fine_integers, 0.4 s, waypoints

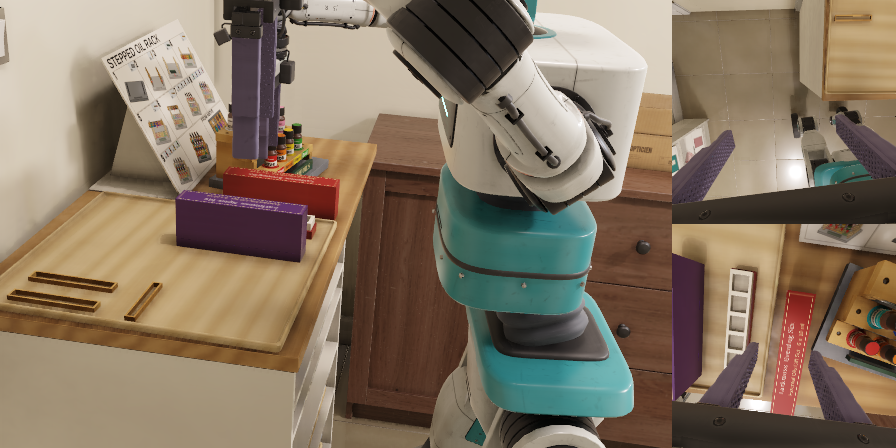R 424 -375 135, 0 1 -100, -14 -99 -1, 64. L 370 239 368, 0 0 -100, 0 -100 0, 128. Base. Camera 267 1065 631, 1 -91 -41, -100 -4 6
42417,-37526,13463,-31289,2148,-49,6426,36963,23858,36804,31401,25,8,12800,0,0,0

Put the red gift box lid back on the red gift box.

42276,-38987,13214,-31360,2155,-16,6426,36971,23874,36799,31411,25,10,12800,-1,2,0
